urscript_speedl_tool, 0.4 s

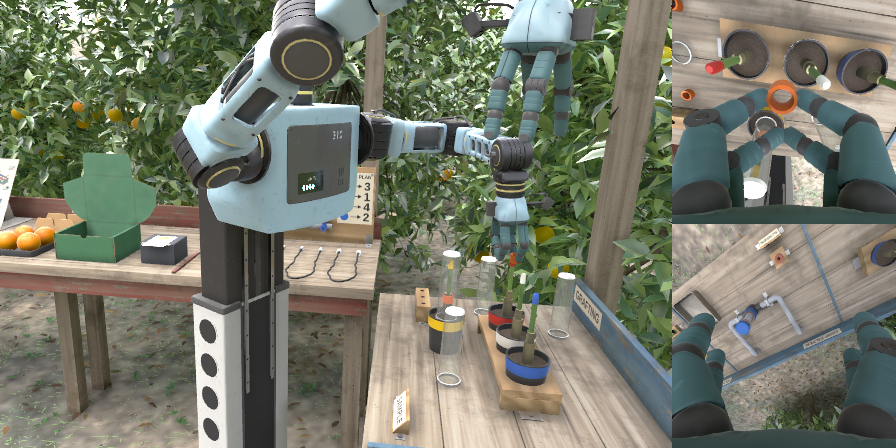R 222 37 605, 0 100 0, 60 0 80, 112, tips 19 -66 131, 19 66 131, -19 66 131, -19 -66 131. L 385 344 1081, 8 100 1, 0 1 -100, 18, tips 18 15 130, 19 -19 131, -19 -5 126, -19 5 126. Base. Camera 592, 1 25 97, 100 -3 0

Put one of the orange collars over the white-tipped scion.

speedl(in_tool([-0.001, -0.002, -0.001, 0.00, 0.00, 0.00]), a=5) # right
rq_move(0) # right
set_thumb([0.000, 0.000, 0.000]) # right
set_index([0.000, 0.000, 0.000]) # right
set_middle([0.000, 0.000, 0.000]) # right
set_ring([0.000, 0.000, 0.000]) # right
speedl(in_tool([0.011, 0.057, -0.006, 0.01, 0.00, 0.00]), a=5) # left
rq_move(248) # left
set_thumb([0.000, 0.000, 0.000]) # left
set_index([0.000, 0.000, 0.000]) # left
set_middle([0.000, 0.000, 0.000]) # left
set_ring([0.000, 0.000, 0.000]) # left
set_base([0.000, 0.000, 0.000])
